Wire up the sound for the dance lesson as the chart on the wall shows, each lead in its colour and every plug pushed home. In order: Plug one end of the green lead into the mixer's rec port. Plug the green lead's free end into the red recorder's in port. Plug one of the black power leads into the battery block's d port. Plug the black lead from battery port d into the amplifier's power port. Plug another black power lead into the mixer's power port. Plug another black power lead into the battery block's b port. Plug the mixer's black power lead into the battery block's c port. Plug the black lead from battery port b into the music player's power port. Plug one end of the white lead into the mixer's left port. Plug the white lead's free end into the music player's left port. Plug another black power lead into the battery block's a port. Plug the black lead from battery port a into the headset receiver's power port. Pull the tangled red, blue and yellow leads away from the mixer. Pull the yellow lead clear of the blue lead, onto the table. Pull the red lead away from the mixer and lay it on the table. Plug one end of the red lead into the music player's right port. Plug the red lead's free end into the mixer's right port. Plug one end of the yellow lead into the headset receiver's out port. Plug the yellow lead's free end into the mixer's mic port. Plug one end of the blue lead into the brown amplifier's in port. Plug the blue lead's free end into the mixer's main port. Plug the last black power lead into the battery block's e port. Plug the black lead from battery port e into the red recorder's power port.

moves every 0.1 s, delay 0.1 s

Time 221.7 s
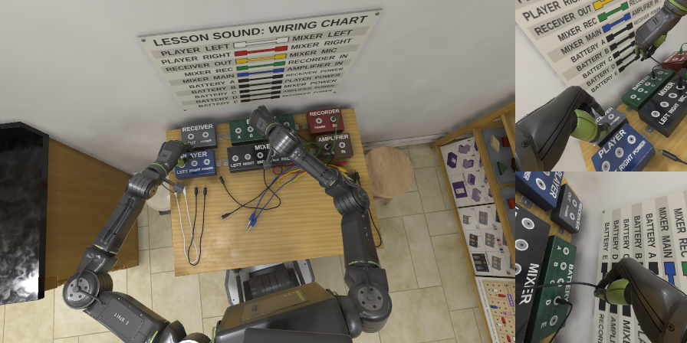C578 R508736349527580554411500545000t515543625i516553626m506544575r490540566l479539559e574722273 L439735318530592526480532407006t515468624i515438626m506457574r490460566l478461560e392691213

Rt502517494i503483494m500500497
Rt501519493m500500497r500500497l501500497
Ri502484493m500500497r500500497l501501498
Rm500500497l501501498
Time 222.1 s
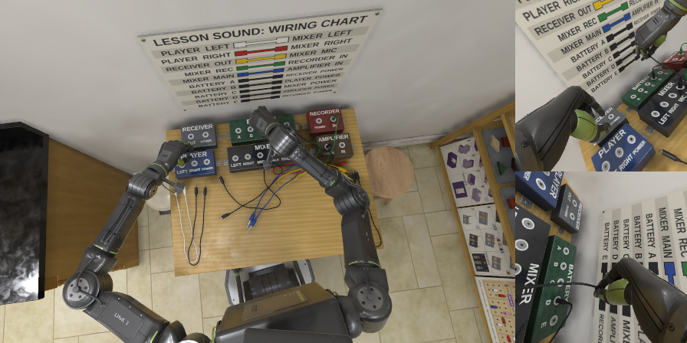C578 R508736349527580554411500545000t515542625i517551626m506544570r490540562l479539556e574722273 L439735318530592526480532407006t515468624i515438626m506457574r490460566l478461560e392691213

Ri502483493m500500497r500500497l500500498
Rm500500497l500500498
Rt502517494m500500497r500501497l500500498
Rm500500497l500501498
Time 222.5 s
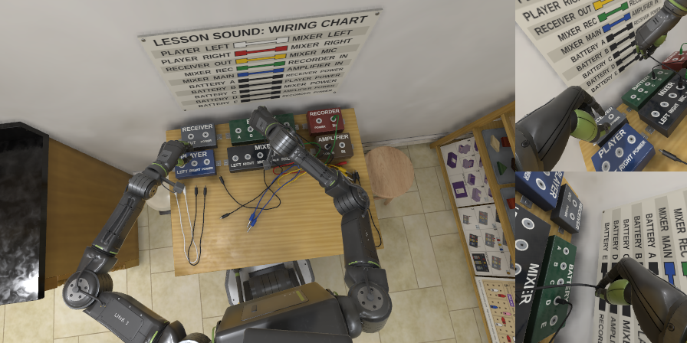C578 R508736349527580554411500545000t513544625i516552626m506544567r490540559l479540553e574722273 L439735318530592526480532407006t515468624i515438626m506457574r490460566l478461560e392691213

Rm500500497
Rm500501498r499501499l500501499
Rl500501499
Rm500501499r499501499
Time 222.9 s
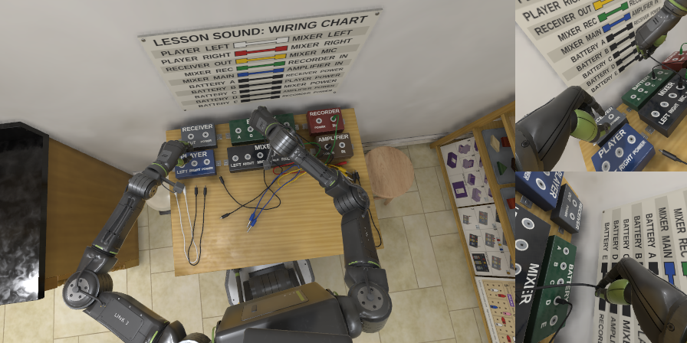C578 R508736349527580554411500545000t513544625i516553626m506545563r490542557l478541552e574722273 L439735318530592526480532407006t515468624i515438626m506457574r490460566l478461560e392691213

Rr500501499
R500496499498502501500t504514495i503485494 L502497500
R498490501494504504500t503513496i502486495 L504495503501501501500
R496487503489507507500t503511496i502488495r500501500 L506494507502501502500
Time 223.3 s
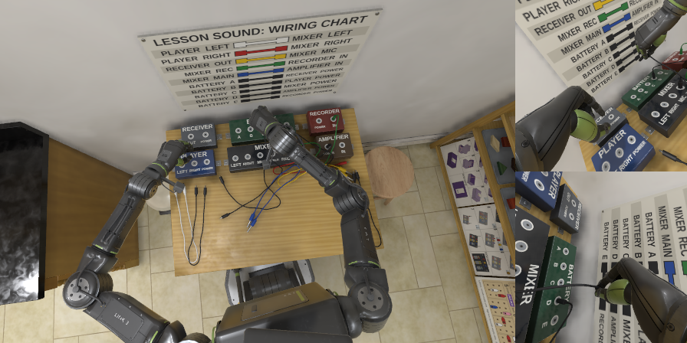C578 R508736349527582551412499547000t513544625i518552626m506545563r490542556l478542551e574722273 L439735318530592526480533408006t515468624i515438626m506457574r490460566l478461560e392691213

R496488504485510509500i501489496 L508496510503501502500
R494490505481513512500t503510497 L510498512503501502500
R493491506479516516500m500499501 L511500514504502503500
R493493507478517519500i502490497r500500501l500500501 L513501516505502503500
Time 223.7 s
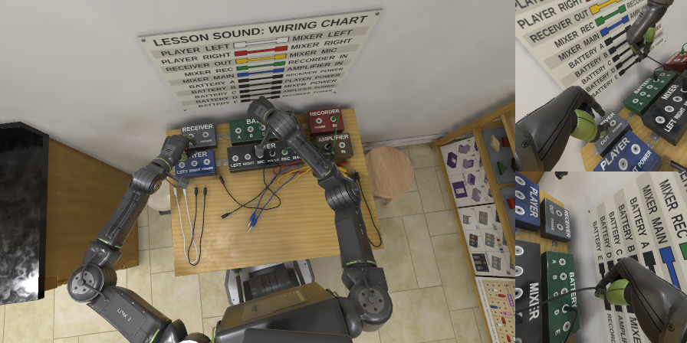C578 R505732351519595525421499562000t513543625i516552626m506545563r490543556l478542551e566716277 L442734323528592529477536409006t515468624i515438626m506457574r490460566l478461560e394691217

R494497507479518520500t503510497m500499502r500499501 L514503518505502504500
R495501506480518522500t503509497r500499501l501499501 L516504521505503504500
R495505505482518524500l501499501 L517506523506503504500
R495511505484518524500m500500501r500500501 L516509522506503503500
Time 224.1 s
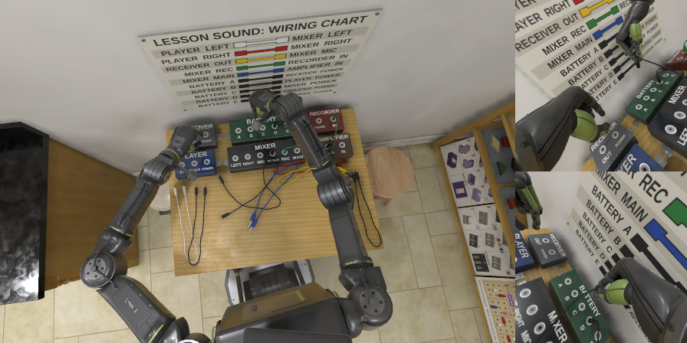C578 R500732353489599493441500581000t514543625i517552626m506544565r490542557l478541552e559711278 L448736333524591534471541413006t515468624i515438626m506457574r490460566l478461560e399693224

R496518505486518525500 L515510520506502503500
R496524503489516523500 L513510517506502503500
R497529501492512519500i501492497 L512510514505502503500
R497530500495509514500 L509510511504501502500
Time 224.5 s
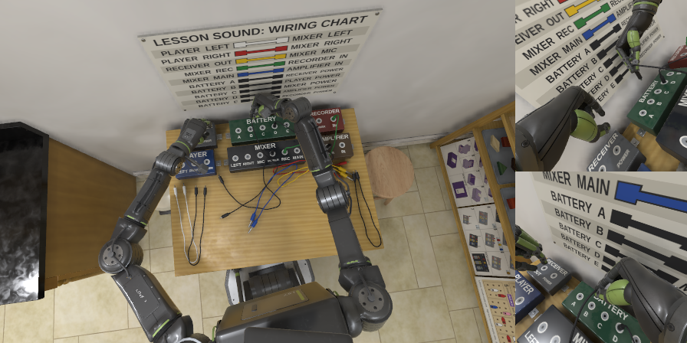C578 R497740355453586481463500593000t514543625i518552626m506544565r490542558l479541553e558719275 L454741342521589541466546418006t515468624i515438626m506457574r490460566l478461560e407698232

R499528499497506509500l500500501 L507510508503501501500
R500522499499503504500m500500501 L505510505502501501500
R500517499 L504510502
R500511498 L503507500501500500500
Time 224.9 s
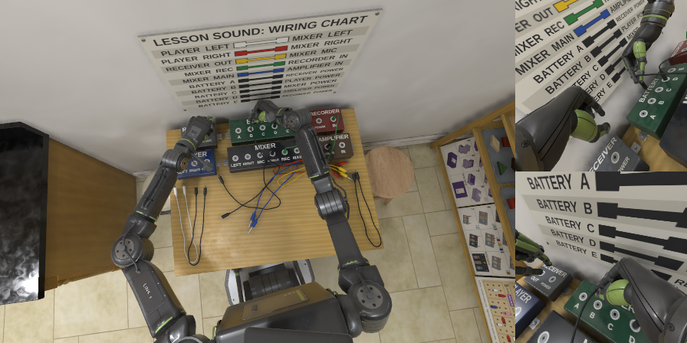C578 R495751355442579481470500595000t513543625i518552626m506544566r490542558l478541553e558726271 L456746346520588544464548420006t515468624i515438626m506457574r490460566l478461560e413703235

R500503498500500500500
hold
L501498498
hold
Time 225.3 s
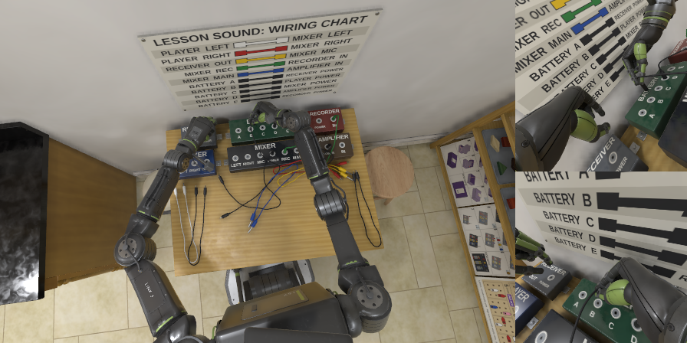C578 R495754355442579481470500595000t513543625i518552626m506544566r490542558l478541553e558727270 L456747346520587544464549420006t515468624i515438626m506457574r490460566l478461560e414705235

hold
hold
hold
L502498497
R500498498
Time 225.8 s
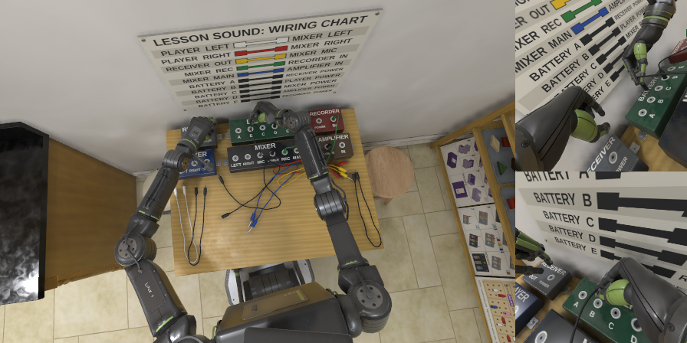C578 R495754355442579481470500595000t513543625i518552626m506544566r490542558l478541553e558727270 L456747347520587544464549420006t515468624i515438626m506457574r490460566l478461560e414705235

L501498497
R500499498
hold
hold
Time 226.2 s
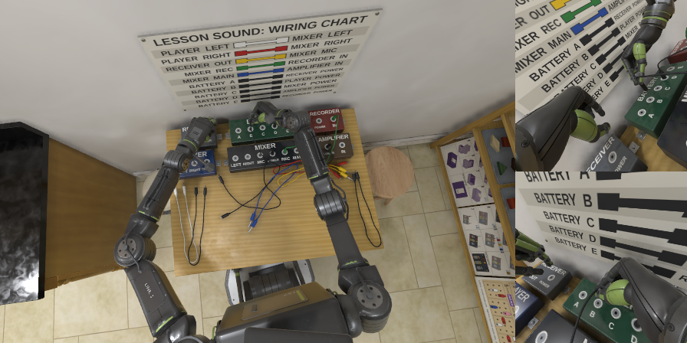C578 R495753355442579481470500595000t513543625i518552626m506544566r490542558l478541553e558727270 L456747346520587544464549420006t515468624i515438626m506457574r490460566l478461560e413704235

hold
R499499498 L503498496500497501500
R498500497 L506499492500495501500
R497500496 L508499489500494500500
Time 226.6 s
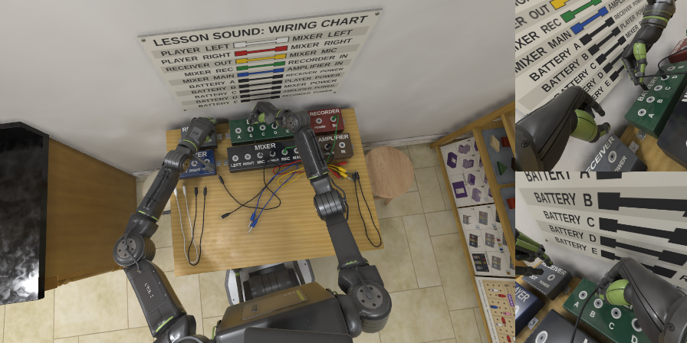C578 R495754355442579481470500595000t513543625i518552626m506544566r490542558l478541553e558727270 L457747346519588544465548420006t515468624i515438626m506457574r490460566l478461560e413703235

R497500496 L512500486500492499500
R497500496 L512498485500489500500
R497501496 L511497484500486501500
R497501496 L515497480501482501500
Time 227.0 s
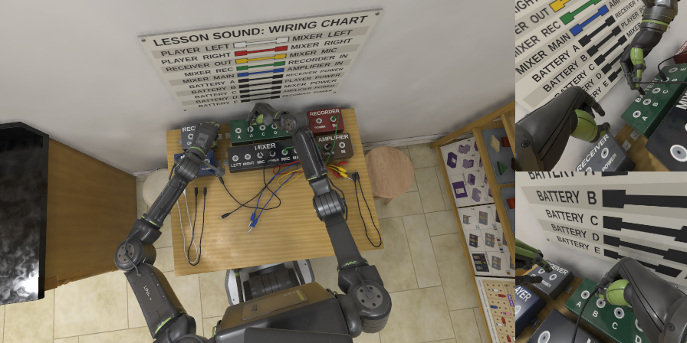C578 R493754354442579481470500595000t513543625i518552626m506544566r490542558l478541553e557728269 L461748341514588546475548416006t515468624i515438626m506457574r490460566l478461560e412712231

R498500496 L519498477501480500500e517532493
R498500497 L519497478501481500500e519524498
R498500497 L517497481501483501500e519518501
R498500497 L513499484500487501500
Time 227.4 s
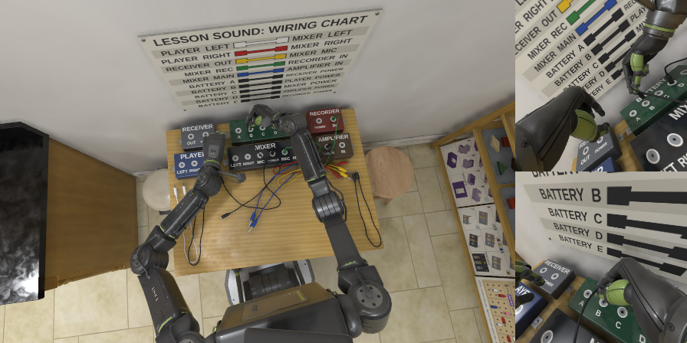C578 R492755353442579481470500595000t513543625i518552626m506544566r490542558l478541553e557729269 L467747332501587548499548413006t515468624i515438626m506457574r490460566l478461560e418725227

R498500497 L510499488500491500500
L505499494500495500500
hold
hold
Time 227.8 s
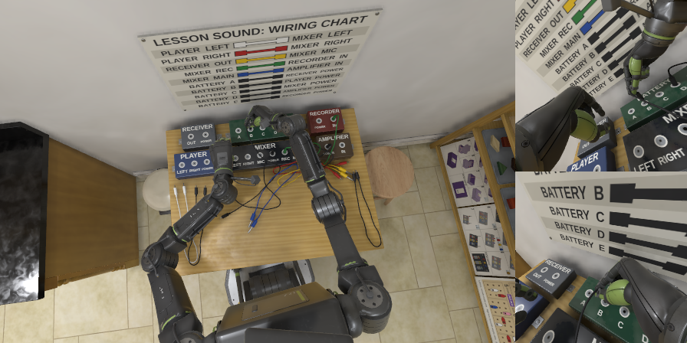C578 R491756352442579481470500595000t513543625i518552626m506544566r490542558l478541553e556729268 L471747327494587548512549414006t515468624i515438626m506457574r490460566l478461560e423729228

hold
hold
L501500499
hold
L500500500
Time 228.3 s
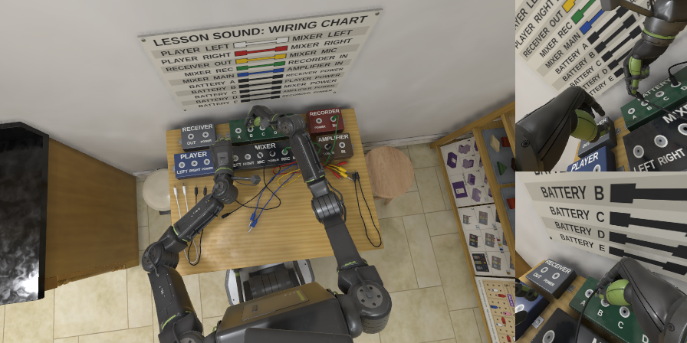C578 R491756352442579481470500595000t513543625i518552626m506544566r490542558l478541553e556729268 L471747327494587548512549413006t515468624i515438626m506457574r490460566l478461560e423729228

hold
L500499499
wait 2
R499500498
R499501498
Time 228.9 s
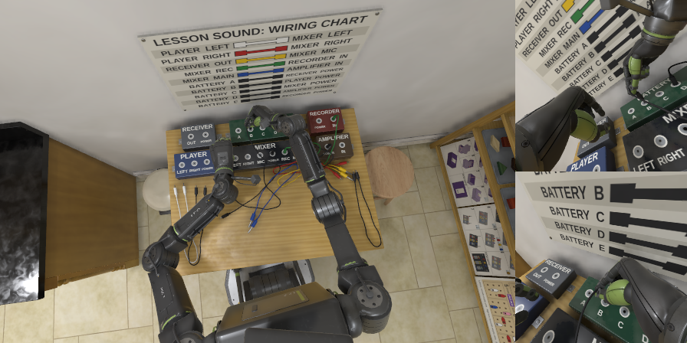C578 R491756352442579481470500595000t513543625i518552626m506544566r490542558l478541553e556729268 L471747328494587548512549413006t515468624i515438626m506457574r490460566l478461560e423729228

R500501498
R500501498
R500502498
R500502499
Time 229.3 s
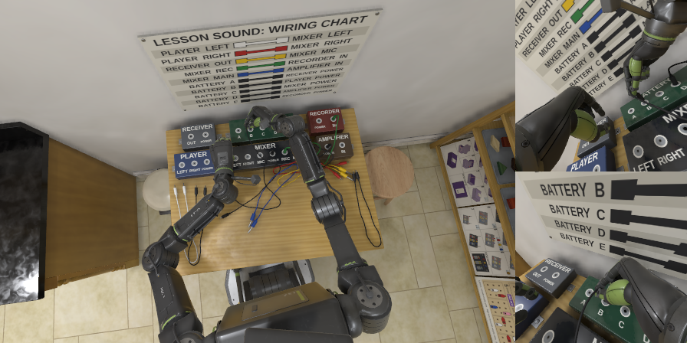C578 R491757352442579481470500595000t513543625i518552626m506544566r490542558l478541553e556730268 L471747328494587548512549413006t515468624i515438626m506457574r490460566l478461560e423729228

R500501499
R500500499
R500501498
R500501498
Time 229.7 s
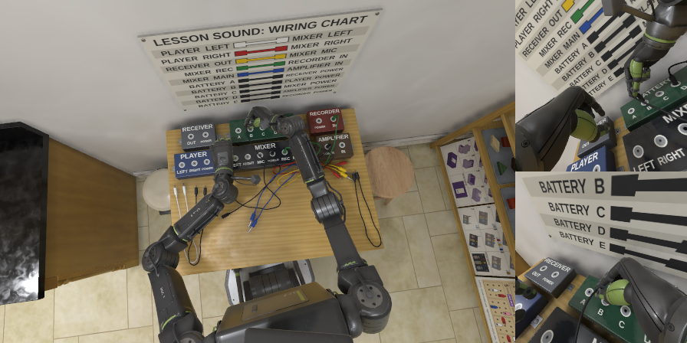C578 R491758352442579481470500595000t513543625i518552626m506544566r490542558l478541553e556730268 L471747328494587548512549413006t515468624i515438626m506457574r490460566l478461560e423729228

hold
R501500499
hold
hold
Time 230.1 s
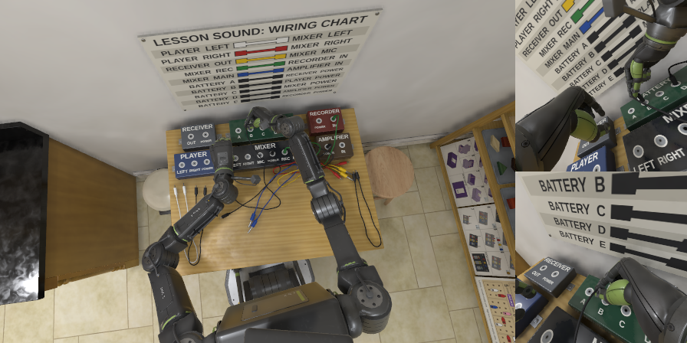C578 R491758352442579481470500595000t514543625i518552626m506544566r490542558l478541553e556730268 L471747328494587548512549413006t515468624i515438626m506457574r490460566l478461560e423729228

hold
L496499503500504500500
L492499509500509500500
L488499514500513500500
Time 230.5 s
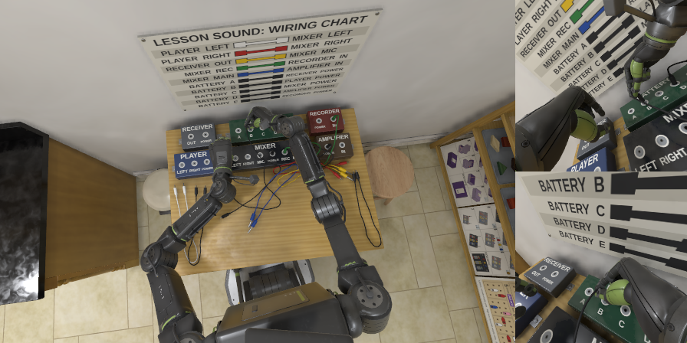C578 R491758352442579481470500595000t514543625i518552626m506544566r490542558l478541553e556730268 L470748329496587548508548413006t515468624i515438626m506457574r490460566l478461560e423729228

L486500517500516500500
L483500520500519500500
L482500522499521500500
L483499519500518500500
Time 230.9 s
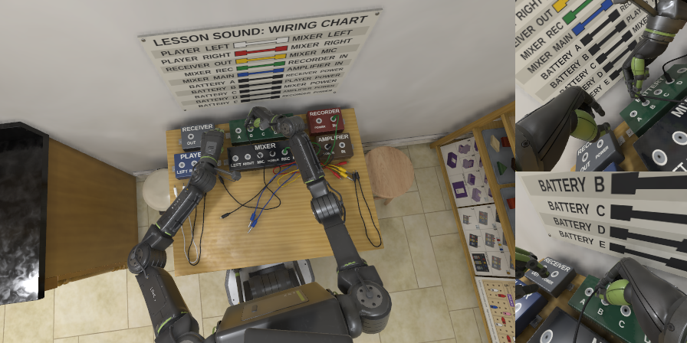C578 R491758352442579482470500595000t514543625i518552626m506544566r490542558l478541553e556730268 L464748337507588547486548413006t515468624i515438626m506457574r490460566l478461560e416722228

L488499514500515499500e492456516
L491500510500512499500
L491497508500508500500
L493498505500504500500e505473512
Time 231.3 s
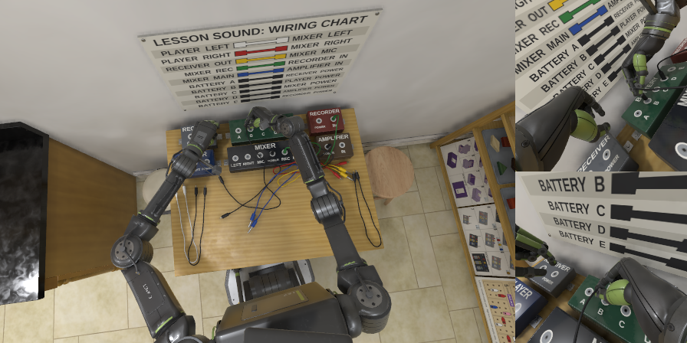C578 R491758352442579482470500595000t514543625i518552626m506544566r490542558l478541553e556730268 L459748344518588545468548418006t515468624i515438626m506457574r490460566l478461560e412704234

L494497504500502500500e505491506
L497499502500503500500e505502503
L500498501500503500500e504504501
Le503504501
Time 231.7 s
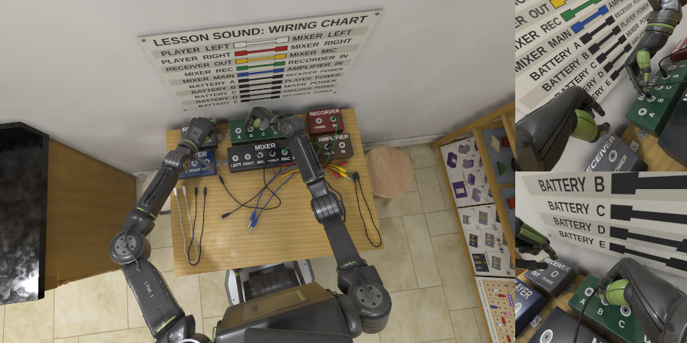C578 R491758352442579481470500595000t514543625i518552626m506544566r490542558l478541553e556730268 L456747346519587544465548420006t515468624i515438626m506457574r490460566l478461560e413697237

L503499497500501500500
hold
L501499498
hold
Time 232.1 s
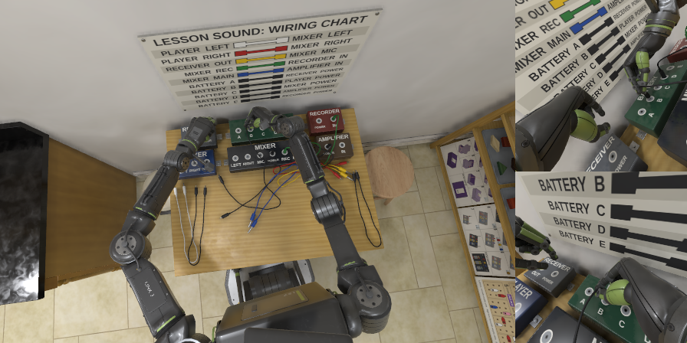C578 R491759352442579481470500595000t514543625i518552626m506544566r490542558l478541553e556730268 L456748346520588544464548420006t515468624i515438626m506457574r490460566l478461560e413698237

hold
R500496498
R501492496501499499500
R502489494501497496500
